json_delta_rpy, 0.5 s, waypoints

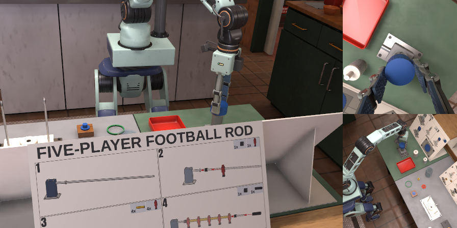R 594 175 129, 0 0 -100, -74 67 0, 53. Camera 1568 -290 686, -83 26 -50, 26 96 7

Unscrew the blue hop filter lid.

{"arm": {"position": {"x": 0.1, "y": 0.0, "z": 0.2}, "rotation": {"roll": -0.4, "pitch": -0.3, "yaw": 63.7}, "grip": 0.31}}
